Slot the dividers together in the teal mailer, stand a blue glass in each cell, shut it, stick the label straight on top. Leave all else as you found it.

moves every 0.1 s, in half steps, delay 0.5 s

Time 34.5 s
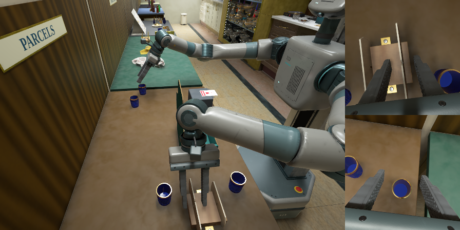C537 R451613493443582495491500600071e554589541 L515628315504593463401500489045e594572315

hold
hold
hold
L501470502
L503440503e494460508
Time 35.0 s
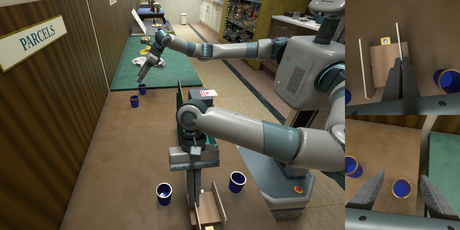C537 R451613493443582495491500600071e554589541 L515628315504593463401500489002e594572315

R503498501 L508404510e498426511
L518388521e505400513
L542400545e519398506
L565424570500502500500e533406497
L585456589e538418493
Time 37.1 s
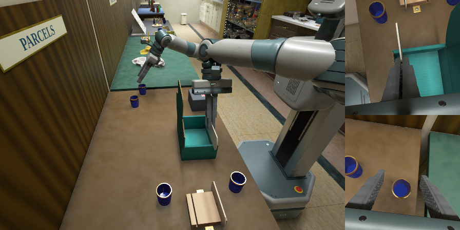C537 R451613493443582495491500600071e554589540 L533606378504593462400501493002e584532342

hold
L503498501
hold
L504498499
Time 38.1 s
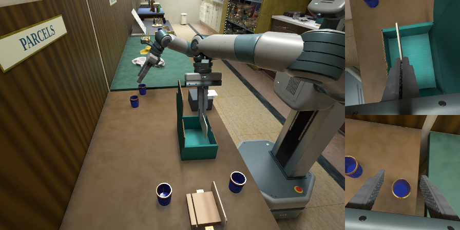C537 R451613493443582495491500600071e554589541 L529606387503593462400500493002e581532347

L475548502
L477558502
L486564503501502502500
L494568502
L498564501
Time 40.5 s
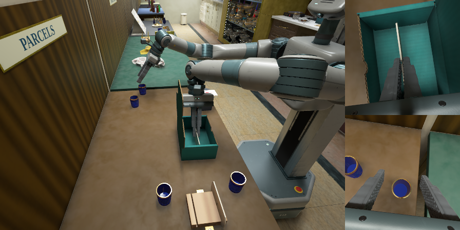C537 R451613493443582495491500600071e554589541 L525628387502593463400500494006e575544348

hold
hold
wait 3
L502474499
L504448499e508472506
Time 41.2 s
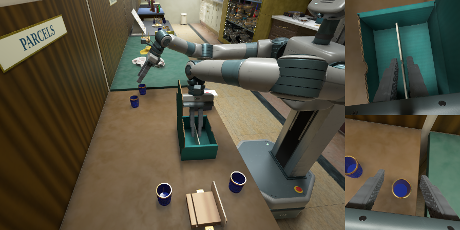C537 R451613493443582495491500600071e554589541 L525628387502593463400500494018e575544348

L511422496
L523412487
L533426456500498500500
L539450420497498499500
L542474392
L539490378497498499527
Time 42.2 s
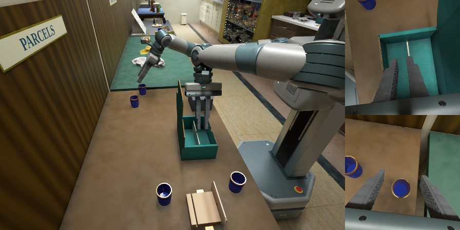C537 R451613493443582495491500600071e554589541 L530613379502593462400500493018e582536342

L500498370496498499500
L494498370496498499500
L488498371496498499500
L484498378496498499500e526518472
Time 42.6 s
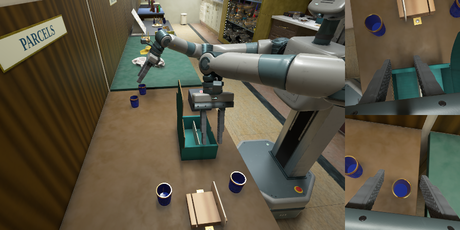C537 R451613493443582495491500600071e554589540 L535612358503592461400500492045e592537328

L490498412e515510484
hold
hold
hold
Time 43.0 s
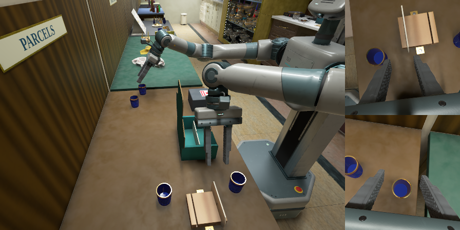C537 R451613493443582495491500600071e554589541 L534612336504591460400500491045e601540317

hold
hold
hold
hold
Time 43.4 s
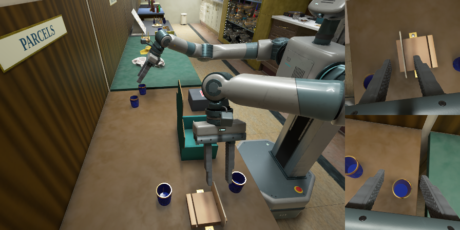C537 R451613492443582495491500600071e554589540 L533612322505591459401501490045e606542313

L501496502
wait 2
L499522503501498502500
L499548503
L501566502
L503566501
L503554501
L503542501
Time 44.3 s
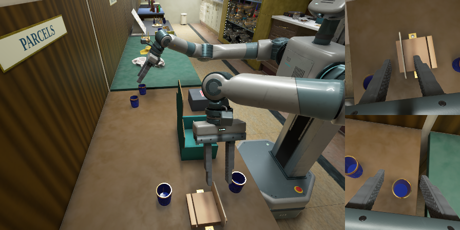C537 R451613493443582495491500600071e554589540 L532612322505591458401500490045e606542313

L503524501
hold
hold
hold
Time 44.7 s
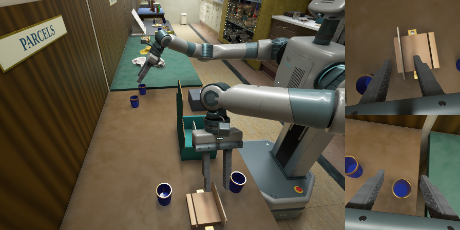C537 R450613493443582495491500600071e554589540 L532621322504591458401500489045e604546313

L501496502498500501460
L501496502498500501460
L501498502500500500460
L503498501500500500486
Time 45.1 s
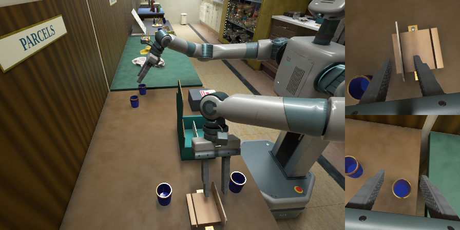C537 R451613492443582495491500600071e554589540 L532627322504591458401500489045e604549312

L501498502
hold
hold
hold
L501468502
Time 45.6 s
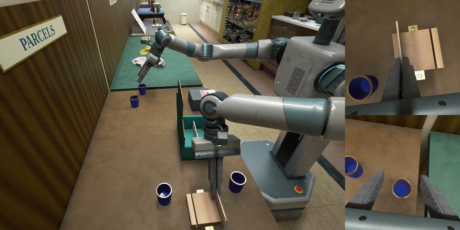C537 R451613493443582495491500600071e554589540 L532627322504591458401500489002e604549312

L501438504e503472508
L504402511501508502500e512454509
L511388524499516503500
L521402539500528500500
L527430552499538498500
L530462559499544498500
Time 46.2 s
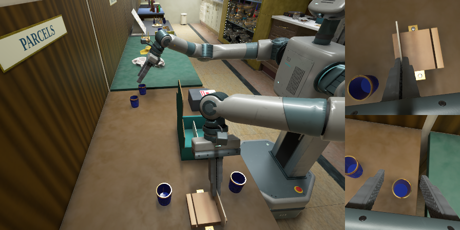C537 R451613492443582495491500600071e554589540 L532627322505591458401500489001e604549312

L529480564500548500500
L527492565500548500500
L526494567500548500500
L524496568500548500500
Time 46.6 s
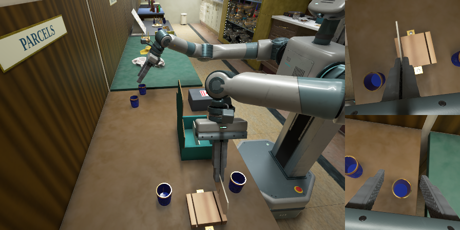C537 R451613493443582495491500600071e554589541 L533610325500591458400499497001e607541312

L522498567502548499500e509496497
L518498568502548499500e506494500
L514498569502548499500
L510498571500550500500
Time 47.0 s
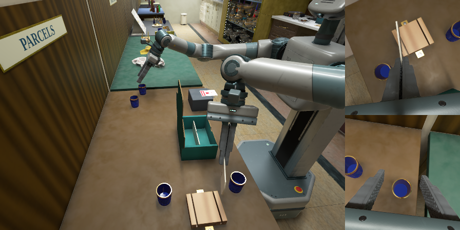C537 R451613493443582495491500600071e554589540 L538606335489590459403499523001e612539311

L506498570500550500500
L502498571500550500500
L498498571500548500500
L491498571500548500500e483494512
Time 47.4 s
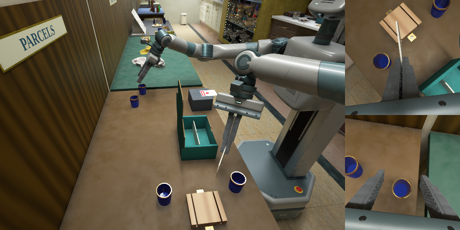C537 R451613493443582495491500600071e554589540 L541606346479590463413499549001e614539309

L486498573502548499500
L480496573502548499500
L477496572500550500500
L475498573500550500500
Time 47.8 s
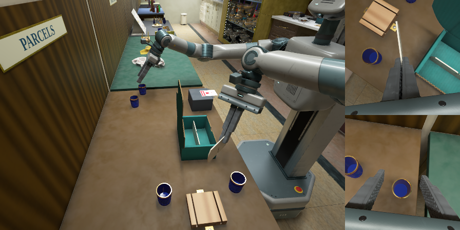C537 R451613493443582495491500600071e554589540 L542606358469590470430499571001e614538310

L473498573500550500500
L471498574501548502500e471500521
L474498571501546502500
L482496551501532502500
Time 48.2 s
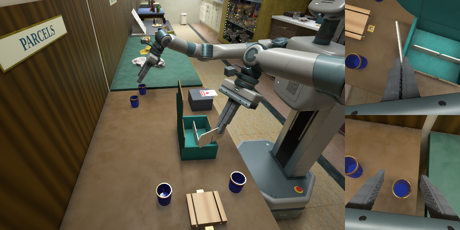C537 R451613493443582495491500600071e554589540 L539605371462591481455500589001e610537312

L491496529502518499500
hold
hold
hold
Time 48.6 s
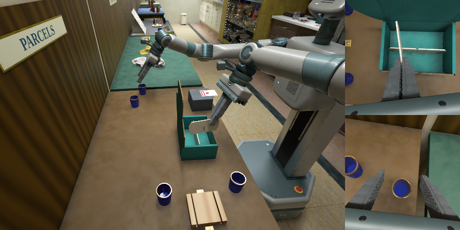C537 R451613493443582495491500600071e554589540 L534606383458591492482500598001e606537316

hold
hold
hold
L504500499
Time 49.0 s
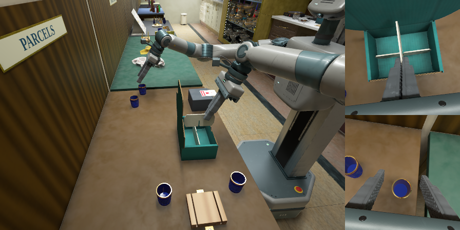C537 R451613493443582495491500600071e554589540 L532605388458591498493499600001e604537316

hold
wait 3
L496516499498502501500
L493538498
L493558498
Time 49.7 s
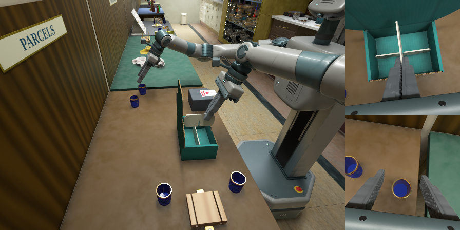C537 R451613493443582495491500600071e554589540 L533606387458591498493499600001e605538316

L496564499
L500556500e485524501
L503546501
L504542501
L504544501499500498500
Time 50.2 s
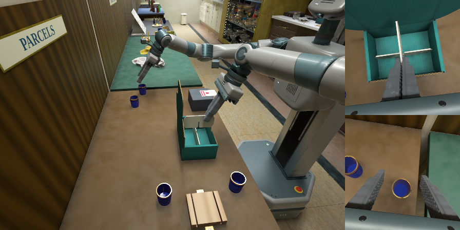C537 R451613493443582495491500600071e554589540 L532609387458591497494500600001e603540316

L503544501
L503542501
L504542501
L504550501
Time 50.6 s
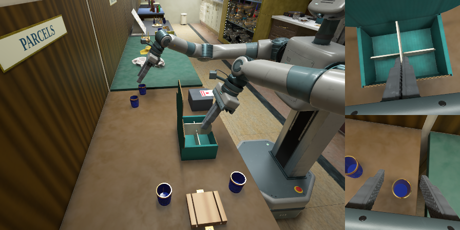C537 R451613493443582495491500600071e554589540 L531617387457590498494500600001e602543316

L504550499
L502532499
hold
hold
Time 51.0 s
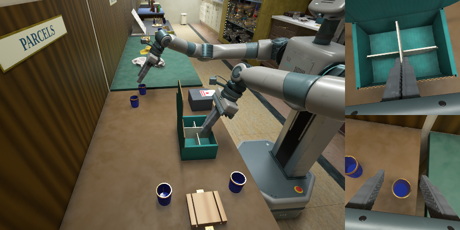C537 R451613493443582495491500600071e554589540 L531622387456590497494500600001e601546316

hold
hold
L503496501
L503488501
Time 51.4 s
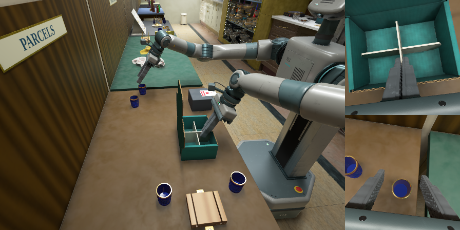C537 R450613493443582495491500600071e554590540 L531628387457590497494500600001e599549316

L496484501
L491482503
hold
hold
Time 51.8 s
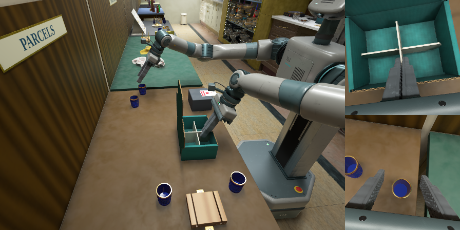C537 R451613493443582495491500600071e554589540 L531628387457590497494500600001e599549316

hold
hold
L500506500
L503512501e493504505
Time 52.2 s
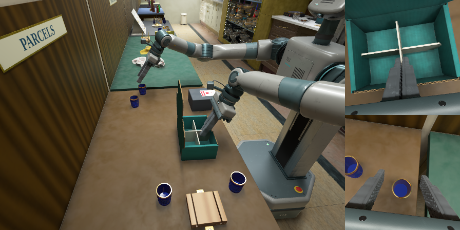C537 R451613493443582495491500600071e554589540 L530626387458591497494500600001e599548316

L503514501e493504505
hold
hold
L502498499500500500514
hold
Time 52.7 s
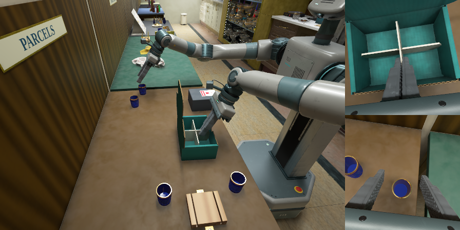C537 R451613493443582495491500600071e554589540 L530626387458591497494500600001e599548316

hold
L501498502
hold
hold
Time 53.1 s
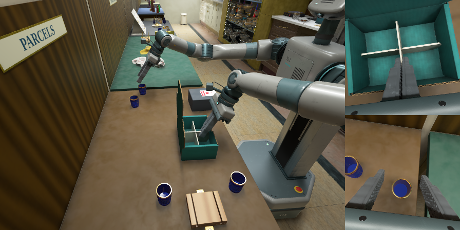C537 R451613493443582495491500600071e554589540 L530628387457590497494500600003e599548317

hold
R506522504 L503472501
R507544508 L504446501
R508562510 L513416502
R506562506 L522406503e525454499
R505552502 L522426503
R503540501
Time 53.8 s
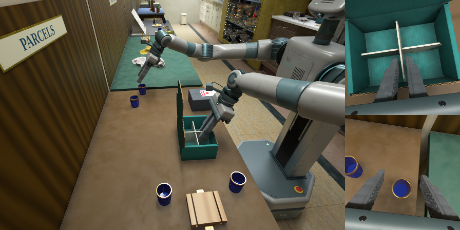C537 R451613493443582495491500600071e554590541 L530628387458591497494500600015e599548317

R501524502
hold
R503504501
hold
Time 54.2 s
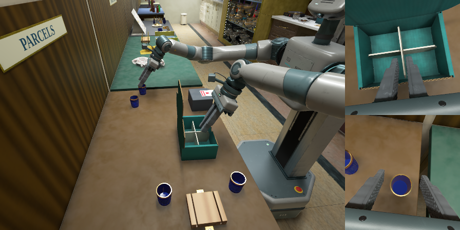C537 R451621494443582495491500600071e556595543 L531617387458591497494500600015e602543316

R503498501500500500471
R503498501
hold
hold
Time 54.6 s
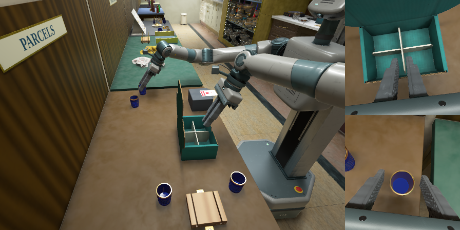C537 R451627494443582495491500600071e556598543 L533612387458591497494500600015e603540316

hold
R503498501501500502494
hold
hold
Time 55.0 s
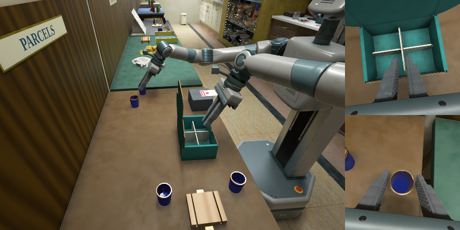C537 R451627494443582495491500600047e556598543 L533612387458591497494500600015e603540316

hold
R507466495 L495498457501498502540
R517438488 L489498415499494503540
R543424461 L485498376499492504540e566536440
R571436436500502500500 L486500365499492504516e570538441
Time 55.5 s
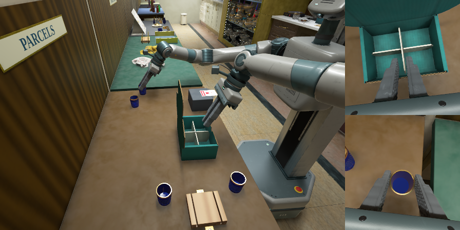C537 R451627494443582495491500600047e556598543 L533612387458591497494500600015e603540316

R592456418 L483500364499492504500e571538445
R600468411 L482500366499492504500e566540453
R603472408 L482500366499492503500e560538459
R603472408 L480498367497490503500e554534466
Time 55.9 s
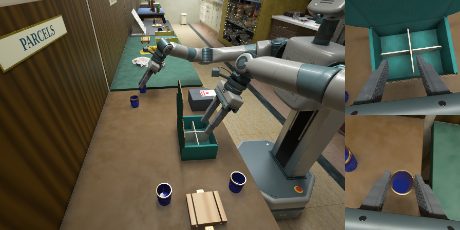C537 R453622493443582495491500600047e556596543 L531612380457590496492500600069e606542313

R603472408e490480467 L472498368498490505500e542530474
R603472408499502498500e488458472 L460500372498490505500
R605472407e487434475 L440500386498490505500
R605472409e487412475 L419502404498490505500
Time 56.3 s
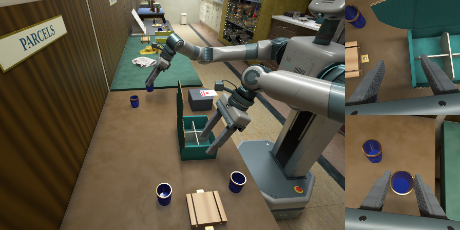C537 R469614478442582496492499600047e555595541 L528613354455589495488500599071e622550301

R604474410e488410466 L395500433498490505500
R604474410e491406457 L380500460498490505500
R605474409e493404445 L370500481498490505500
R603472408e497398433 L373500495498492505500
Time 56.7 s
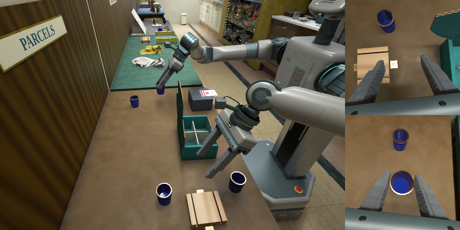C537 R483610464442581496492500600047e554593537 L523613335454588492483500599071e627554298

R600474405e501404419 L407498501498494505500
R594476400499502498500e506406411
R580480391e509426395
R561486380
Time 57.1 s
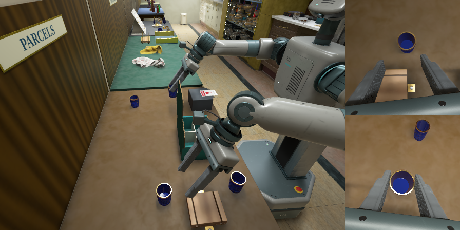C537 R500606448442582496492500600047e552578532 L506614323453588489477500597071e620554301

R529498373
R498508371 L499498504
R475516371499500503500
R464518381
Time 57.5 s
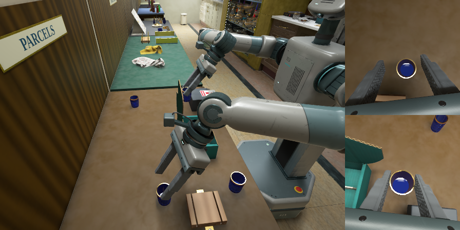C537 R516602432443582496493500600047e552562520 L491614322452587487474501597071e607552309

R470514417499500503500
R482506455
hold
hold
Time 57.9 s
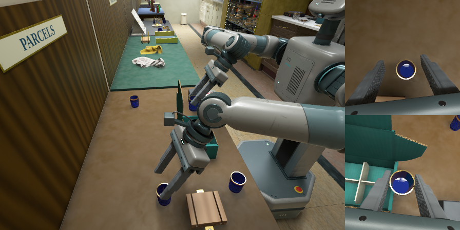C537 R520602411444583497494499600047e554556500 L491614322451586487474500597071e606552309

hold
hold
R494518500
R487540498
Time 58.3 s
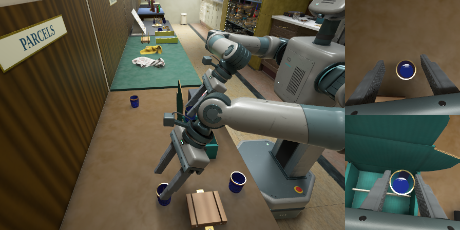C537 R516604397443582497494499600047e557558484 L491614322451586487474500597071e606552309

R485564501
R490578501
R496582501498498501500
R501580502
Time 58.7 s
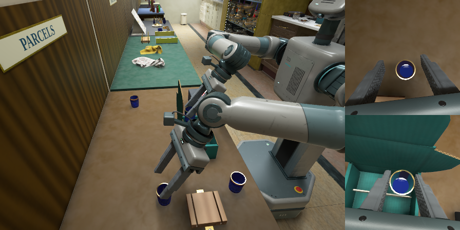C537 R516604397443582497494500600047e557558484 L491614323451586487474500597071e606552309

R503564501
R503544503
R503522501
hold
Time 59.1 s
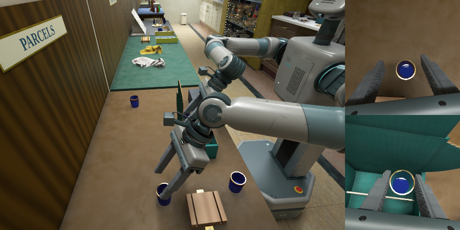C537 R513615397443582497494500600047e556563484 L491614323451586487474500597071e606552309

hold
hold
R501500504500500500510 L501520504502500499500
R501500504500500500507 L500544506
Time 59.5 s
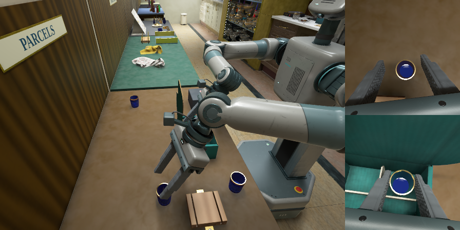C537 R513626397443582496493500600047e555571485 L491614323451586487474500597071e606552309

L500560506
R501494502 L499562504
R503472501 L501550504
R504448501 L503538503
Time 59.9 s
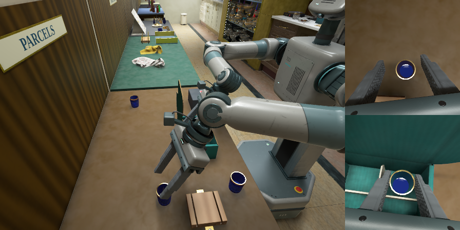C537 R513626397443582496493500600050e555571485 L491614323451586487474500597071e606552309

R513424502 L503522503
R523416505 L503510501
R523436505
R514464503
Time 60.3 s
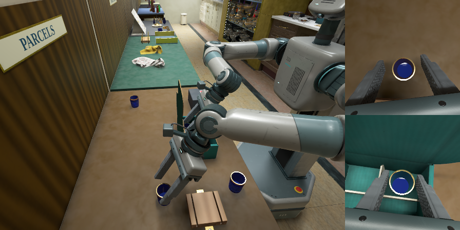C537 R513626397443582496493500600054e555571485 L491624323452587487474500597071e605556309

hold
R503496501 L501498502500500500471
hold
hold
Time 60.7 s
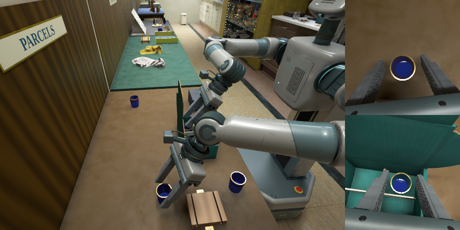C537 R515615397443582496493500600054e556565485 L491628323452587487474500597071e605558309

hold
hold
L503496503500500500494
hold
